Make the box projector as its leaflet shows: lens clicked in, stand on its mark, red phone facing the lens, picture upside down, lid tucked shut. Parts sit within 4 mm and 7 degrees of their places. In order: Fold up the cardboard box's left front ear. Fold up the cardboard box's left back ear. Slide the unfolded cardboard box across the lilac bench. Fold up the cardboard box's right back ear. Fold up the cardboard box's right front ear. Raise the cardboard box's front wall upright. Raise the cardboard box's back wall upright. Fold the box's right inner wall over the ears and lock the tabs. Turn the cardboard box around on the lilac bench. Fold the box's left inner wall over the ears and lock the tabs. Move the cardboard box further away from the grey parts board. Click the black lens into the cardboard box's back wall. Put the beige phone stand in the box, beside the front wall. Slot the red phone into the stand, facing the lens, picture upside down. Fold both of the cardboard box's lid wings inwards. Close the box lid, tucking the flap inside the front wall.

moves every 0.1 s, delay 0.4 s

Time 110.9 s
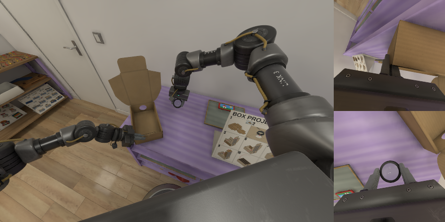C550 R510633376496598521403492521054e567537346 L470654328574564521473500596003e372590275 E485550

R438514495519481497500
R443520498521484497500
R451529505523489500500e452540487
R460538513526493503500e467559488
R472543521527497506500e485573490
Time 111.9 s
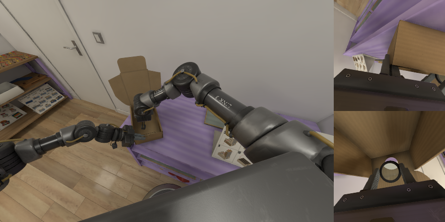C550 R461654380479562576404500473054e523568337 L470654327574564521473500596003e372590275 E485550

hold
hold
hold
hold
R499501505
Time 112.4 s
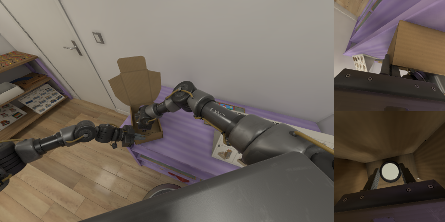C550 R460660385477550584404500473054e524578334 L470654327574564521473500596003e372590275 E485550

R498502509499500500500e502503500
R498502510e503505500
R498501510e503505500
R497501510e501504499
R497501510e500506498
R498500510e502505499
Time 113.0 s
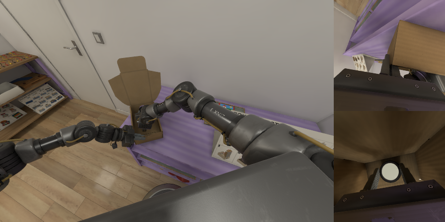C550 R459661388477551583404500473054e525579334 L470654327574564521473500596003e372590275 E485550

R499500512e501504499
R499500513
R499499513
R500500511
R501500509
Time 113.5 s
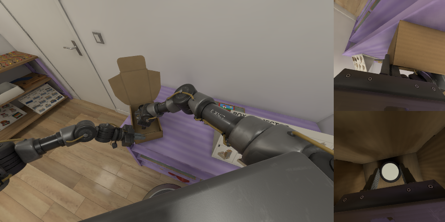C550 R458661391477551583404500473054e525581334 L470654329573564522472499596003e372590275 E485550

hold
hold
R503500503
R504500499
R505500495
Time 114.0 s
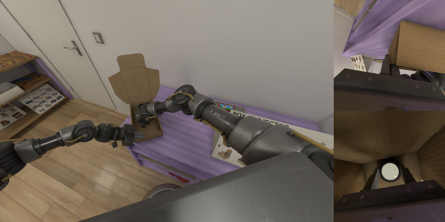C550 R457661393477552582404500473054e525581334 L469653329573564523472497596003e372590275 E485550

R505500492
R504500490
R503500490
hold
R500500495
R500500496
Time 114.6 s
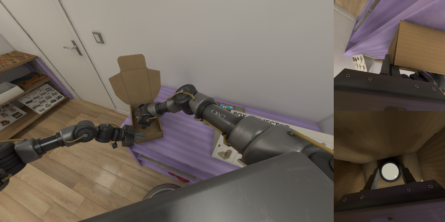C550 R459661391478550583403500474054e526582334 L470654327574564521473500596003e372590275 E485550

hold
hold
R500500497499499500518 L499500502501499500537
hold
hold
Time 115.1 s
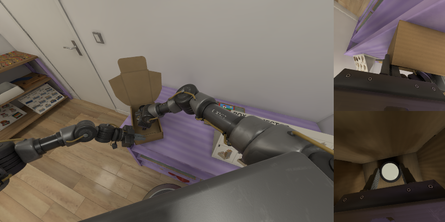C550 R459661389478550584403500474054e527581334 L470654327574564519474501597003e372590275 E485550

hold
hold
hold
hold
hold
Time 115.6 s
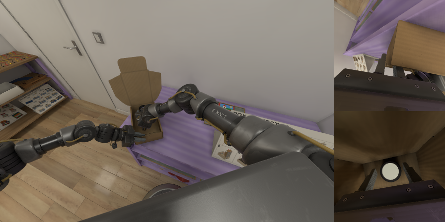C550 R459661388477551583404500473072e527581335 L470654327574564520473500596034e372590275 E485550

R501497496499500500500 L498498500
R503493489496500499500 L495495499
R507484480491500497500 L490490497
R512473472484500495500 L484486495
R517462470478501495500e524484513 L480481495
R524456473475501494500e520476513 L476476497
R534457480474503495500e519462514 L476471501501499498500
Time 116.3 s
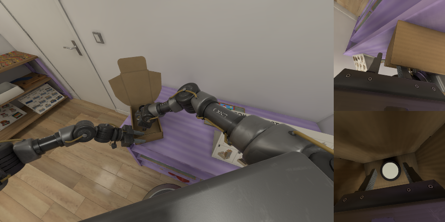C550 R460659385478554581404500473072e531579337 L469653327574564521473500596040e370589274 E485550

R545465487476507497500e525452515 L476469506502498497500
R555474494479511499500e536448515 L478467511502497496500
R563484498482514501500e544450512 L481466517502497495500
R568491500483516502500e550456507 L484465520503497494500
R569495500483517502500e553467503 L485464523503496493500
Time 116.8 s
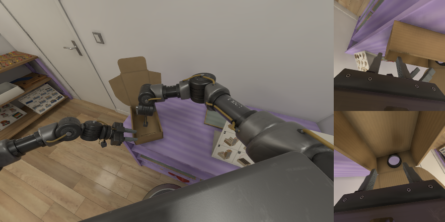C550 R472640373484582555403497476072e543564344 L457641326575563522472500596040e362580267 E485550

R570497499484518502500e558480499 L484465523503496493500
R569499499484518501500 L484464524504496493500
R569501498485518500500 L484464523504495494500e496489497
R568501498485517499500e549494491 L485463523503495494500e497487498
R569503497486518499500e546491489 L484464524503496493500e498489499
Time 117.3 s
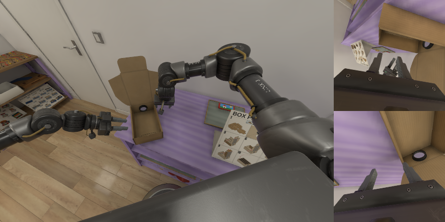C550 R504634372492595532400491502072e569546347 L448624335579554529466499594040e357574263 E485550

R568505496487518498500e544494487 L484465523503496493500
R568505496490518498500 L483463524504496493500
R567506496493517499500 L483464523504496493500
R567506496496517500500 L484464523504495493500
R567508495498517500500 L484464522503495494500
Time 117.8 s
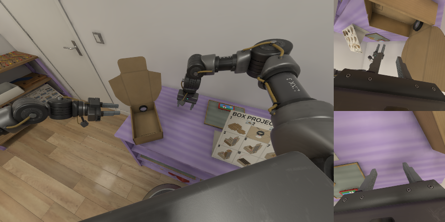C550 R542634370499600507408496538072e594543342 L439603349582542539458497591040e356569263 E485550

R566510495499517499500 L484464522503496494500
R566511495500517499500e540505473 L483464524504496493500e502490506
R564511495500517500500e537505471 L486467524504496494500e504493508
R564512494501517500500e535506471 L490470523503496494500e505495510
R565515492500517499500 L497476522502496495500e507498513
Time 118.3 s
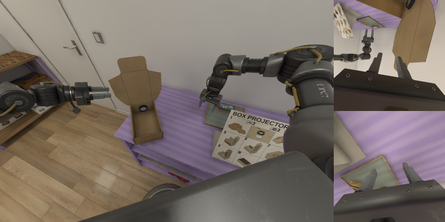C550 R573637368500600500421500562072e618546331 L431586359583531547452497587040e356565264 E485550

R564517493500517499500 L504481522502497496500e509498515
R561519493500516500500 L510489521e511498517
R556519493500515500500 L514495518501499498500
R547517494500512500500 L515499514
R534512496501508499500 L513502510
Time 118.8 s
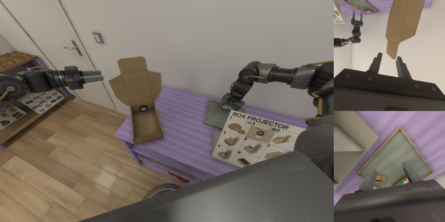C550 R606645365500600500443500582072e634550317 L426572371582520553446498584040e359563270 E485550

R520507497501505499500 L508501506
R509503499
R502501500500501500500
R500500500
L500500500
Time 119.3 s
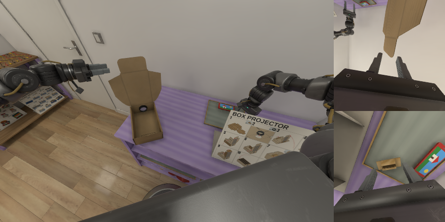C550 R629653362500600500462500592072e640554309 L433570379582517554445498584040e363564277 E485550

hold
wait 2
R499503500 L505502504
R499507500 L512503510499500500500
R499512500 L521505516499501500500
R500515501500501500500 L526505518499503500500
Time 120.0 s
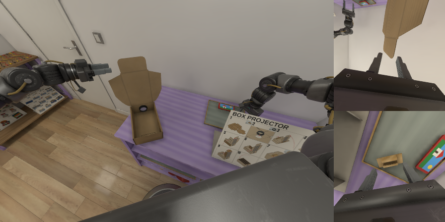C550 R631653362500600500463500593072e640554309 L433570379582517555445498583040e364564277 E485550

R500518501 L527506513501507500500
R499518501 L523505506502512501500
R499515499 L515504496504515502500
R499512499 L509501490505517502500
R500508500 L504500488504514502500
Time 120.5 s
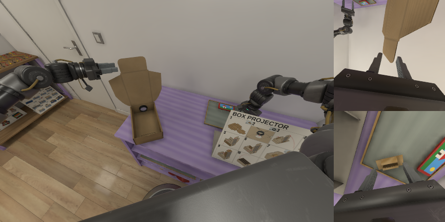C550 R631659362500600500464500593072e639557311 L442572385584518552448499585040e372564286 E485550

R500505500 L503499491503510501500
L501500495
R500501500 L500500498501502500500
R500500500
hold
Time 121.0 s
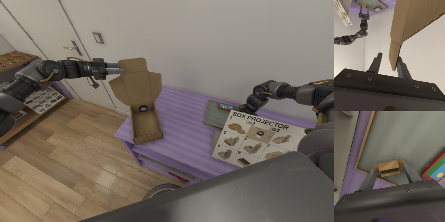C550 R630666362500600500464500593072e637560313 L448573382594517530471492595040e378559292 E485550

hold
R500500500500500500460 L500500500500500500460
R500500500500500500460
R500500500500500500460
R500499499500500500460
R500499499500500500490
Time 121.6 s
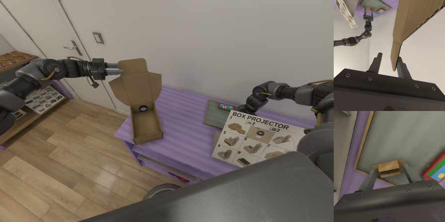C550 R631666362500600500464500593072e637560313 L448573382594517528473491596040e379559293 E485550

R500500500500500500490
R500500500500500500490
hold
hold
hold
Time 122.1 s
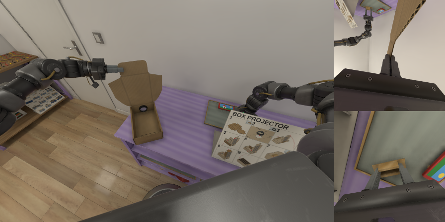C550 R631666362500600500464500593049e637560313 L448574382594517528473491596002e379559293 E485550

hold
R499490500 L501500498504500501500
R497480500500499500500 L501501496509500503500
R489469501500497500500 L501502493516500505500
R478465502500494500500 L501503492522500506500
R463467505500490500500 L502505491527500508500
R450472507500487500500 L502506491531500509500e486506485
R440479508499485500500 L502508491533500510500e486504484
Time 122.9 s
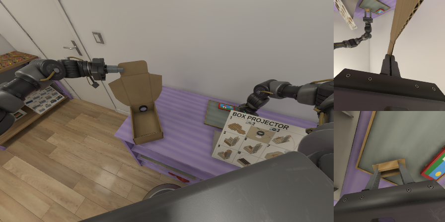C550 R630661362500600500463500593049e639557311 L449574381594517529474482595002e376560291 E485550

R436483508499484500500 L502509491533500510500
R435486507499483500500 L502510492532500509500
R434488505500482500500e469491529 L502511493533500509500
R434490503500482501500e464489529 L502512494533500510500
R434490501500483501500e464492527 L501512496533500510500
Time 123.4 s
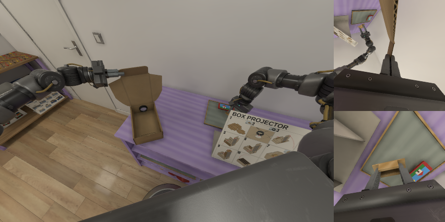C550 R607646365500600500445500584049e632552319 L450576376592513537480435573002e369563284 E485550

R434491498500483500500e459494527 L501513497533500509500
R434492496500482500500e455493526 L500513499533500509500
R433492495500482500500e450487525 L500513500532500509500
R434494492499482500500e450489522 L500513501532500509500
R435495489499482500500e448493519 L500512502531500509500
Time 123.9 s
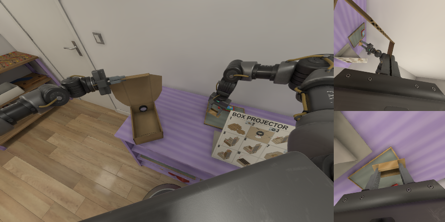C550 R570640367501600500420500561049e614548333 L451582373590503543494402518002e367568280 E485550

R434495487500482501500e448494516 L499511502528500508500
R436496484500482501500 L499507502518500505500
R436497482500482501500 L500503501
R437500479500483500500 L501498499492499498500
R436500478500483500500 L501494498481499495500
